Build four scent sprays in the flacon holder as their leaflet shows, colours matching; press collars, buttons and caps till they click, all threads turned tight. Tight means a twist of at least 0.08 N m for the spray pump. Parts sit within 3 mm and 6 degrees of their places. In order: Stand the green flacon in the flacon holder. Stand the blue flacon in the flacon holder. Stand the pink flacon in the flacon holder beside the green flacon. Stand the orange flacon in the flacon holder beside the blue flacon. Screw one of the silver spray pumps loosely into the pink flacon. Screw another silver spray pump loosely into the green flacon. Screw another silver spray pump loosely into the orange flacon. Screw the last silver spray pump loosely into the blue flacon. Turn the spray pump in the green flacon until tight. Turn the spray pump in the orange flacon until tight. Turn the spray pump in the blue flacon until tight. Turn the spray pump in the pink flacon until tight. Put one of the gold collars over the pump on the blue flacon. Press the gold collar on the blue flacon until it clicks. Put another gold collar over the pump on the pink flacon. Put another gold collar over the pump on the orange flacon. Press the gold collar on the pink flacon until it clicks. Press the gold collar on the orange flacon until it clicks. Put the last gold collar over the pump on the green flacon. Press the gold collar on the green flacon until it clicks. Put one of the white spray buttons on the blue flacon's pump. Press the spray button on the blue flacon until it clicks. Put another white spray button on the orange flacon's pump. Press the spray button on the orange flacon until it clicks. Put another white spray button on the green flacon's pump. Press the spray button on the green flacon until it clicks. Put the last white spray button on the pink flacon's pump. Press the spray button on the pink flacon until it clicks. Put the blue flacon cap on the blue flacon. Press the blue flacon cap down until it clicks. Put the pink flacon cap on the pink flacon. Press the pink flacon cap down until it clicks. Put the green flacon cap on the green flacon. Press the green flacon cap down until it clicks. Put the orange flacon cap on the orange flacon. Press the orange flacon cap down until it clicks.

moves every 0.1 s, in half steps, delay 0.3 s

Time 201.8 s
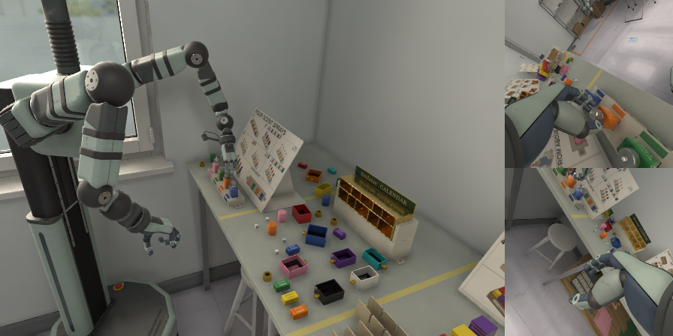C527 R442652427500600500582500557048t513509605i520569605m506570605r492533555e429542419 L479657541499600499462500592025t512480604i520441606m505441605r492465553e449548561

L496498498500406498500
L498498500500414500500
L498498500500420500500
L498498500502422500500
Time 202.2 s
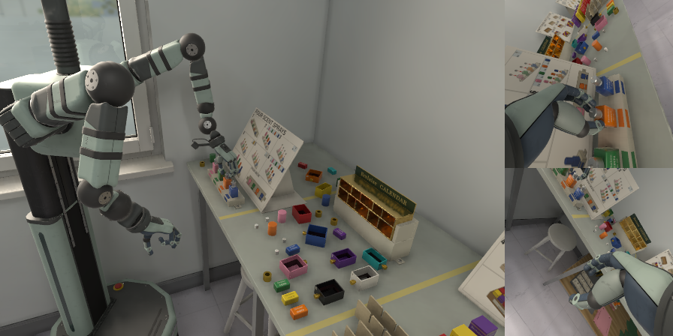C527 R442653427500600500582500557048t513509605i520569605m506570605r492533555e429542419 L478657541500600500407500536027t512481605i520441606m505441605r492467555e447540554

L500498500502420500500
L500498500502416500500e490518413
L500498502502410498500
L498500502502402498500
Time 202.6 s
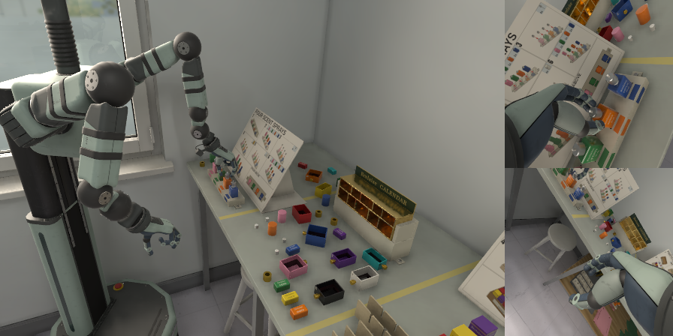C527 R442653427500600500582500557048t513509605i520569605m506570605r492533555e429542419 L478657541499600500402499480026t512480605i520441606m505441605r492467555e446540537

L500500502500394500500
L500500502500394500500
L500498502500396500500
L498500502502396500500
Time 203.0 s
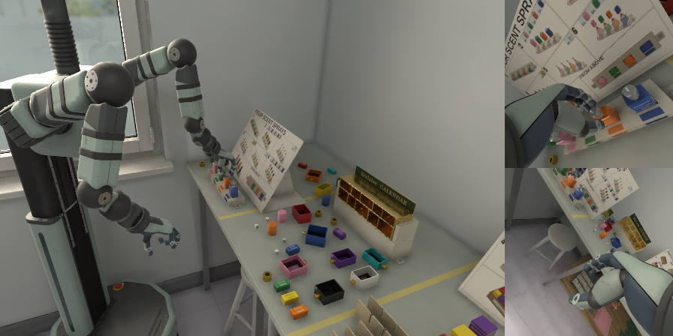C527 R442653426500600500582500557048t513509605i520569605m506570605r492533555e429542419 L478657540500600500430500428026t512480605i520441606m505441605r492467555e444543527

L498500502500396500500
L498500500500394500500
L498500500500396500500
L496500502500396500500
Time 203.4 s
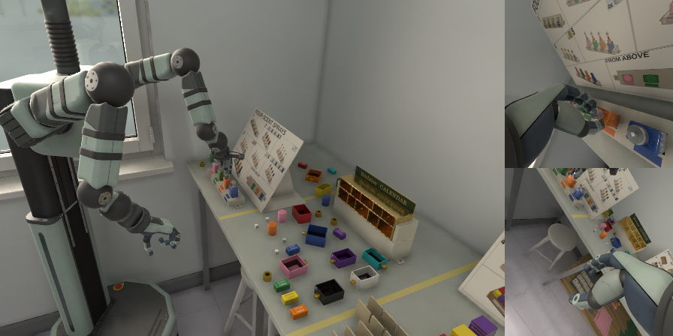C527 R442653427500600500582500557048t513509605i520569605m506570605r492533555e429542419 L479657540500600500509500400026t512480605i520441606m505441605r492467555e448552527

L496500502500396500500
L498500500500394500500
L498500500498406500500
L498500502498422500500
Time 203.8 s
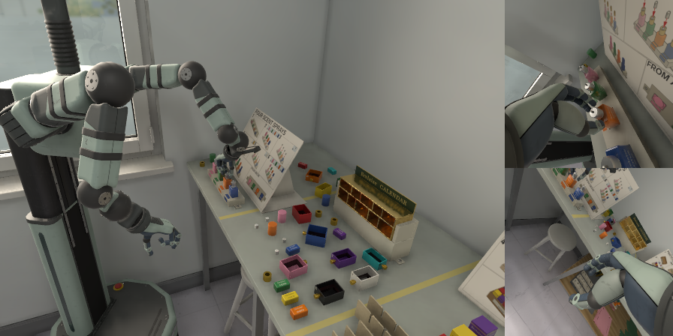C527 R442653427500600500582500557048t513509605i520569605m506570605r492533555e429542419 L479657540500600501575500434026t512480605i520441606m505441605r492467555e451563531

L496498502500446500500
L496498500500476500500
L496498500
hold
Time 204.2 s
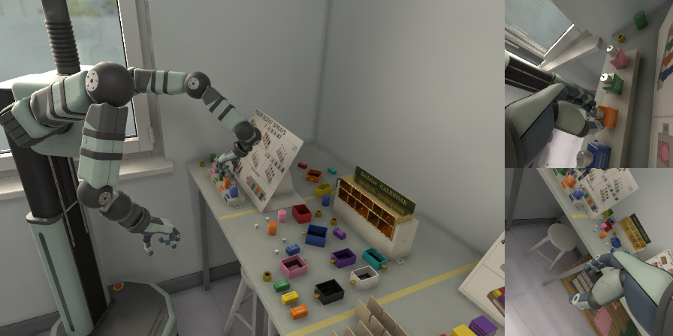C527 R443653427500600500582500557048t513509605i520569605m506570605r492533555e429542419 L479657540500600500599500486026t512480605i520441606m505441605r492467555e453571538

hold
hold
hold
hold
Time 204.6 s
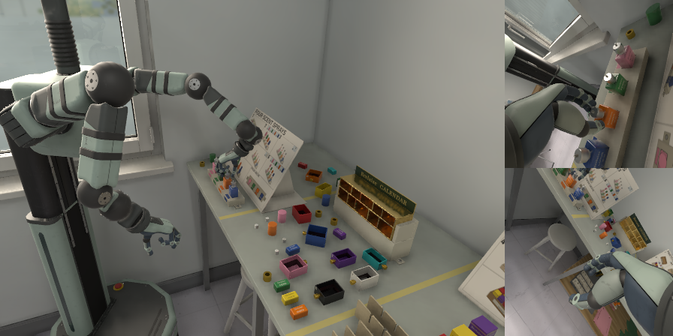C527 R442653427500600500582500557048t513509605i520569605m506570605r492533555e429542419 L479657540500600500599500489026t512480605i520441606m505441605r492467555e453571539

hold
L494500503
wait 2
L496498502
hold
Lt500497500i500503500m501501500
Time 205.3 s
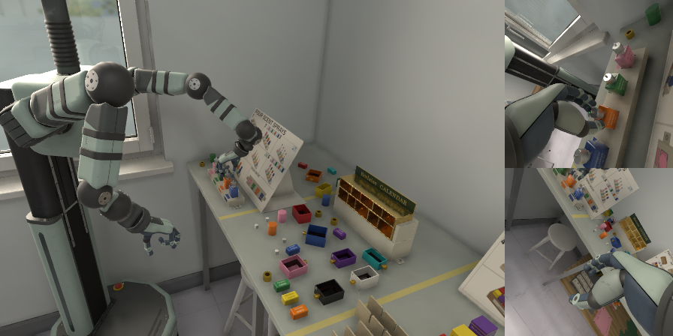C527 R442653427500600500582500557048t513509605i520569605m506570605r492533555e429542419 L479657540500600500599500488026t512480605i520441606m505441605r492467555e453571539

L496498502500502500500t500493500i500506500m501505500
L494498503500504500500
Lt500495500i500505500m500505500
Lt501496499m499501500
L496498500t501489496i499506498m499504498r500499499
Lt502481493i498509497m499507497r500500497
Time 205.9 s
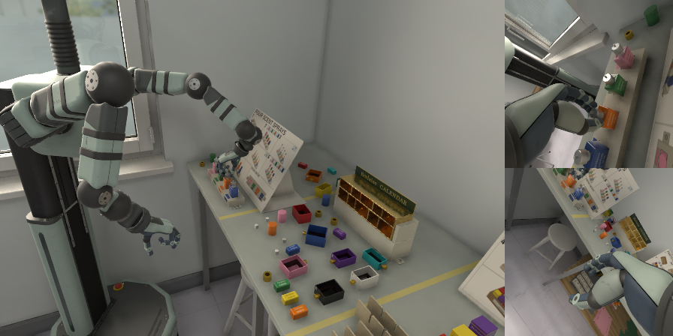C527 R442653427500600500582500557048t513509605i520569605m506570605r492533555e429542419 L479657540500600500599501487017t512475605i520446606m506445605r492467555e453571539

Lt502480492i498511495m500508496
L496498502500504500500i498512496r500500498
L496498502500524500500t503481493m500508497r500500498
L496498502500548500500r500500498
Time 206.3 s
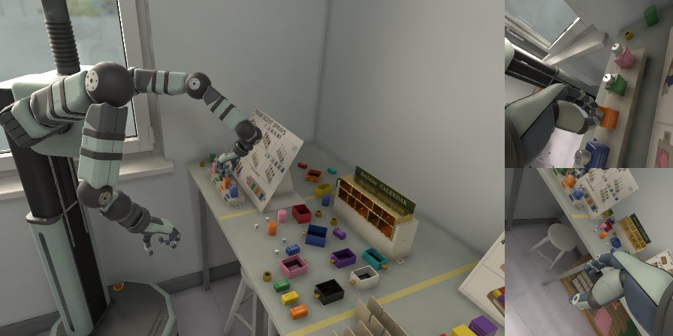C527 R442653427500600500582500557048t513509605i520569605m506570605r492533555e429542419 L479657540499600500599501486011t512471604i520447606m505448604r492466553e453571539

L494498501500572500500i497512496r500500498
L494496501500590498500t503482493m500507497r500500498
L496496502498596498500t502484494i497511496m500506497r500500498
L496496502498598500500t502486495i498510496m500505498r500499498
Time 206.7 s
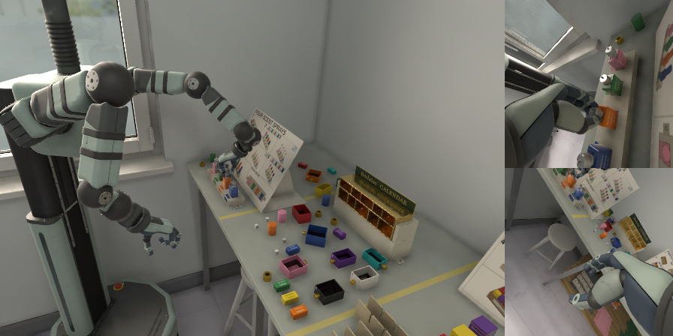C527 R442653427500600500582500557048t513509605i520569605m506570605r492533555e429542419 L479657540499600500593501464010t512471604i521448605m505448604r492466551e452567534

L496498502500598500500t502487495
L496498502500598500500
L496498504500596500500t501483493i498511496m500506497r500499499
L498498504500596500500t501481493i497512496m500506497
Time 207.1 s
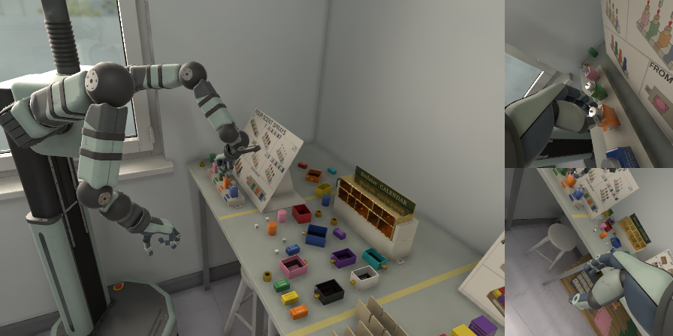C527 R442653427500600500582500557048t513509605i520569605m506570605r492533555e429542419 L478657540500600500548500412010t513471604i521447605m505448604r492466548e450556529

L498498502500596498500t501481492e481462484
L496500502500596498500r499499499
L496500502498596500500m500507497
L498498502498596500500t501482493i498513495
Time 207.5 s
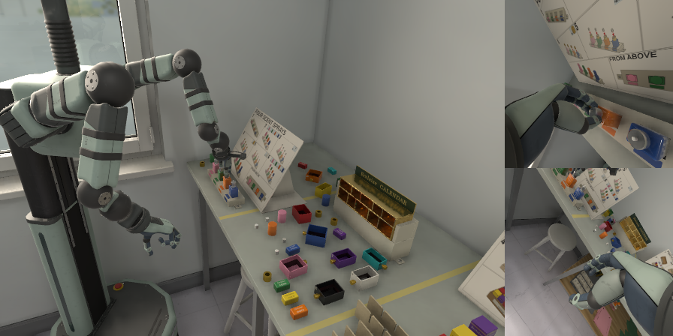C527 R442653427500600500582500557048t513509605i520569605m506570605r492533555e429542419 L478657541499600500479500402010t513471604i520447605m505449604r492465547e446547526

L500498502498596500500
L498500502498596500500
L498500502500588498500
L498498502500578498500
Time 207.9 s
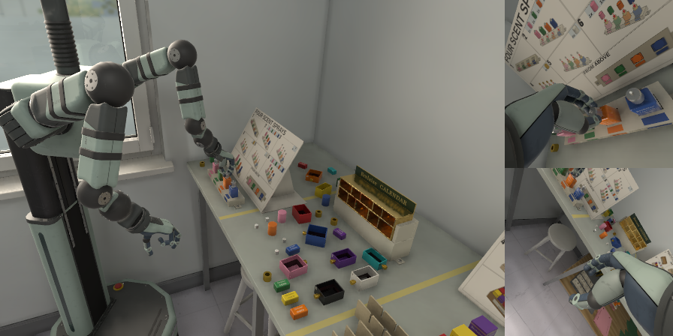C527 R442653427500600500582500557048t513509605i520569605m506570605r492533555e429542419 L478657541500600500421500439010t513471604i520447605m505448604r491464547e445542529

L498498500498576500500
L500498500498578500500
L500498500498580500500
L500498500500586500500
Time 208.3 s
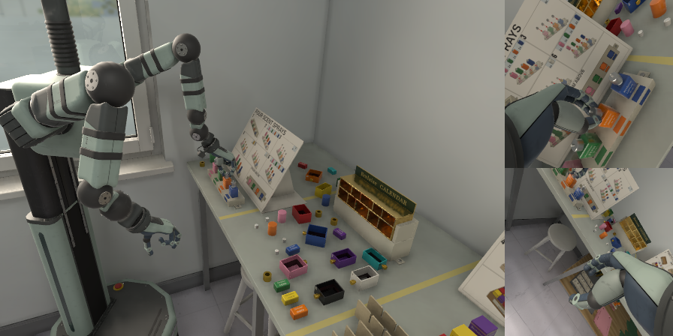C527 R443653427500600500582500557048t513509605i520569605m506570605r492533555e429542419 L478657541500600501400500497010t513471604i520447605m505449604r491464547e446539545

L500498498500594500500
L500498498498600500500
L500498498498600500500
L498498500498600500500
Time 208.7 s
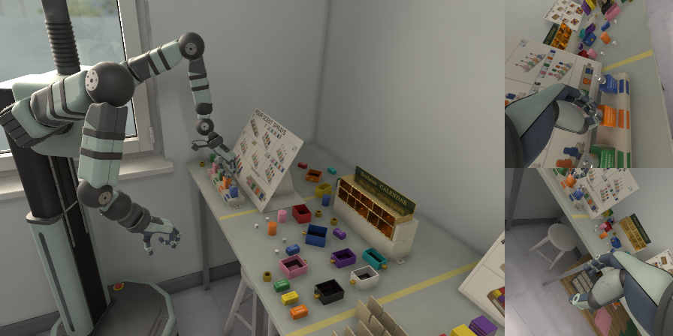C527 R442653427500600500582500557048t513509605i520569605m506570605r492533555e429542419 L478657541500600501415500553010t513471604i520447605m505449604r491464547e447542559

L498498500500598500500
L498498500500598500500
L496498498500598500500
L496500498500598500500
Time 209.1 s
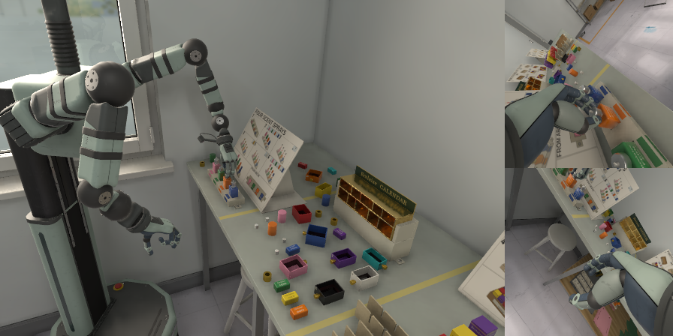C527 R443653427500600500582500557048t513509605i520569605m506570605r492533555e429542419 L479657541500600500471500596010t512471604i520447605m505449604r491464547e450549561

L496500496500596500500
L496498498500582500500
L496498498500566500500
L496498498500538500500
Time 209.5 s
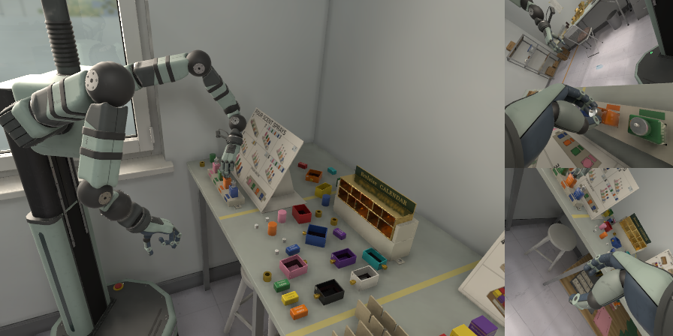C527 R442653427500600500582500557048t513509605i520569605m506570605r492533555e429542419 L479657541500600499541500591010t512471604i520447605m505449604r491464547e453560557

hold
L496498500
Lt500482493m500506498
Lt500485495i498510497m500505498
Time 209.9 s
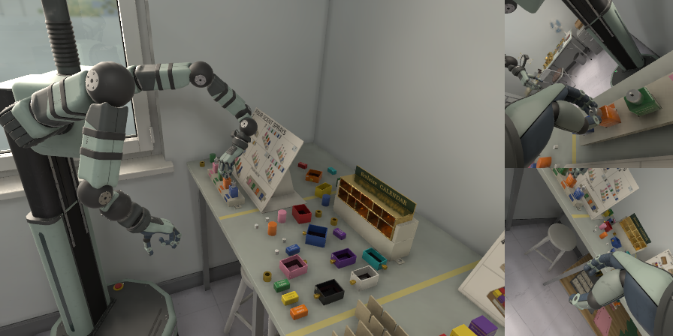C527 R443653427500600500582500557048t513509605i520569605m506570605r492533555e429542419 L479657541500600499574500568010t512471604i520447605m505449604r491464547e454565555

Lt500494498i499504499m500502499
L498496500t501500500i500499500m500500499
Lt501501500m500499500
L496496500500498500500i500499500
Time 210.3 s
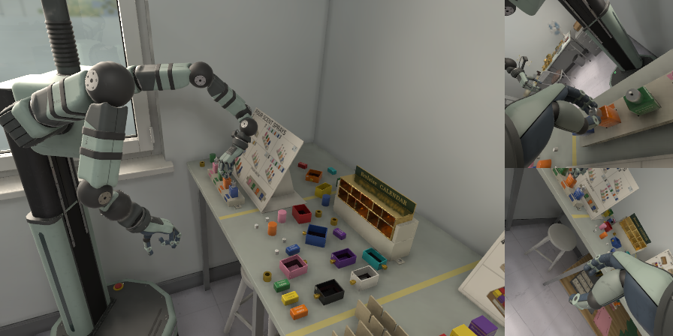C527 R442653427500600500582500557048t513509605i520569605m506570605r492533555e429542419 L479657541500600499573500568010t511471604i520448605m504449604r491464547e454565555

L496498500500478500500t500501500m500499500
L498500500502452500500t500502500i500498500m500497500
L498500502500424500500t501507500i500494500m500494500r500501502
L496498502500406500500t501507500i500495500r500501504
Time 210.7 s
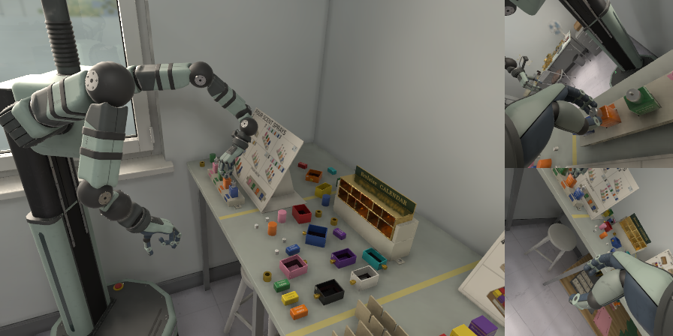C527 R442653427500600500582500557048t513509605i520569605m506570605r492533555e429542419 L479657541500600499572501569015t512473604i520445605m504447604r491464547e453564555

L496498502500398500500t501504500i500498500m501497501r500501504
L498498500500396500500r501501505
L498498500500396500500r501501504
L498498500500396500500r500501504
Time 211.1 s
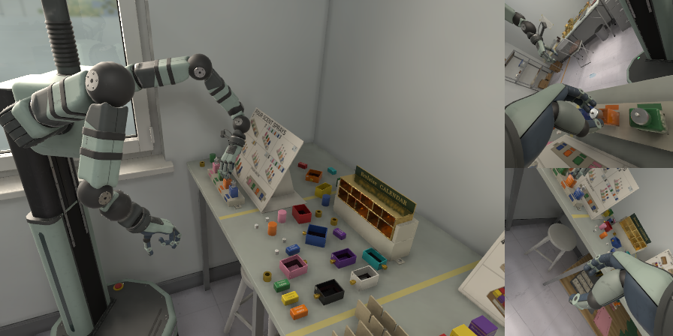C527 R443653427500600500582500557048t513509605i520569605m506570605r492533555e429542419 L479657541500600500531500595025t512479604i520441605m504442604r491465548e452557558

L498500500502396500500
L496500500502396500500
L496498500500400498500
L496498500500406498500
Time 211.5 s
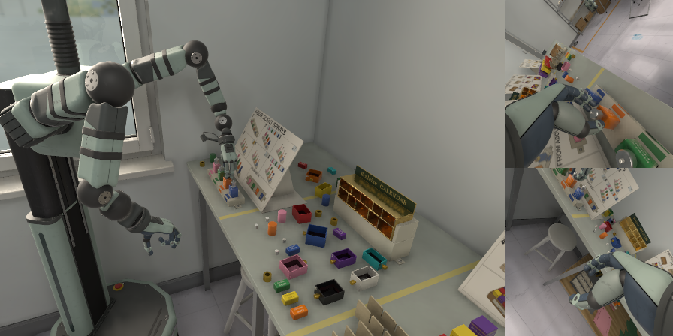C527 R442653427500600500582500557048t513509605i520569605m506570605r492533555e429542419 L479657541499600499458500591026t513480604i520441605m505441605r492466554e449547561

L498498500502414500500
L498498498502420500500
L500498498500422500500
L500498500500420500500
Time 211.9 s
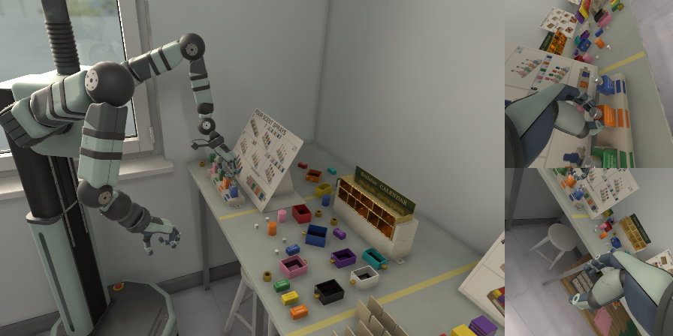C527 R442653427500600500582500557048t513509605i520569605m506570605r492533555e429542419 L478657541500600500405500532026t513480604i520441605m505441605r491466555e447540552

L500498502502416498500
L500498502502412498500
L500498502502402500500
L500498502502396500500
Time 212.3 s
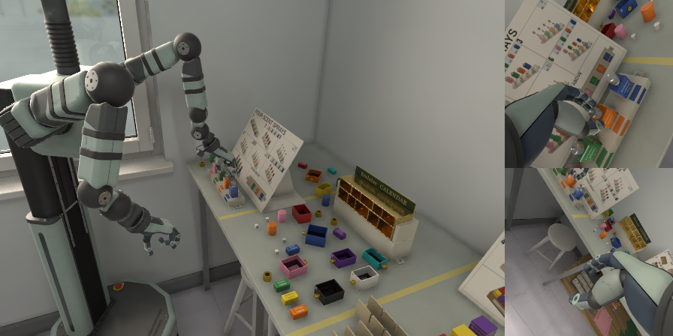C527 R442653427500600500582500557048t513509605i520569605m506570605r492533555e429542419 L478657541499600499403499476026t513480604i520441605m505441605r491466555e446541535

L498500502502394500500
L500500502500396498500
L500500500500394498500
L498500500500394500500
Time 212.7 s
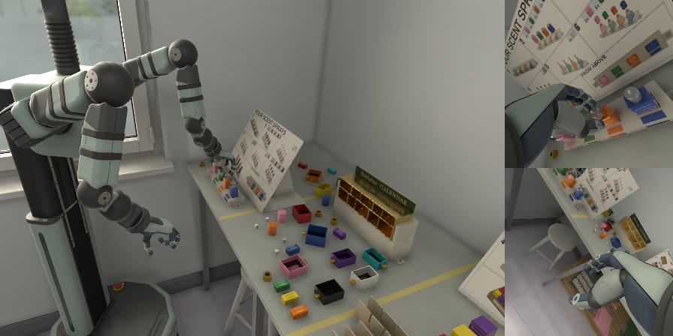C527 R442653426500600500582500557048t513509605i520569605m506570605r492533555e429542419 L478657541500600500442500419026t513480604i520441605m505441605r491466555e445546527

L496500502500394502500
L496500502500396502500
L498500500500398500500
L498500500500396500500
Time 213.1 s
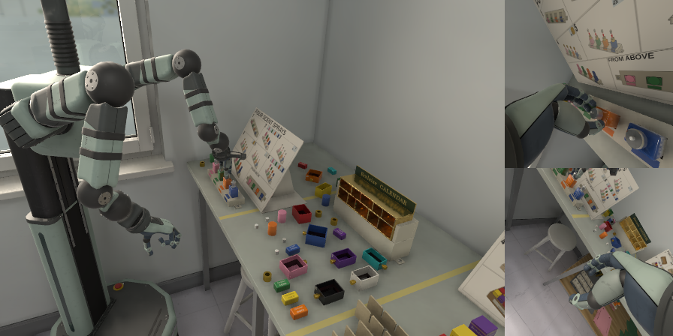C527 R442653427500600500582500557048t513509605i520569605m506570605r492533555e429542419 L479657540500600500515500401026t513480604i520441605m505441605r491466555e449555528

L498500500500394500500
L498500500500404500500
L498500502498422498500
L496500502498446498500e507516534
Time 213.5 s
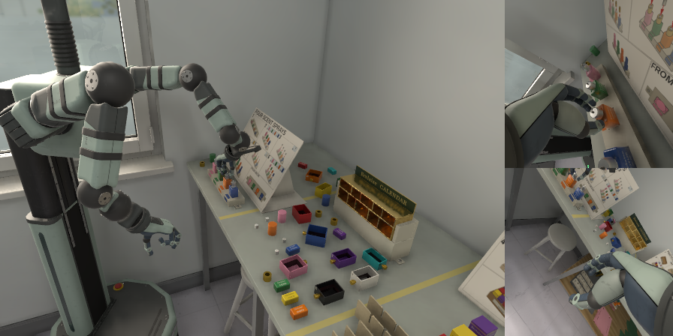C527 R442653427500600500582500557048t513509605i520569605m506570605r492533555e429542419 L479657540500600501573501431026t513480604i520441605m505441605r491466555e451563531

L496498502500472500500
hold
hold
hold
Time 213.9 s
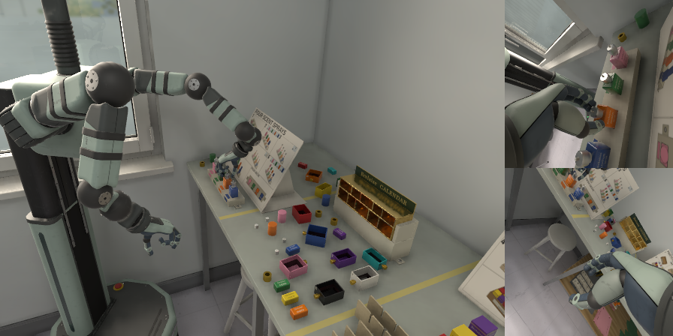C527 R442653427500600500582500557048t513509605i520569605m506570605r492533555e429542419 L479657540500600500599500486026t513480604i520441605m505441605r491466555e453571539

hold
hold
L494500503500502500500t500498500i500503500m500503500
L494500503500504500500t500496500i500505500m500505500
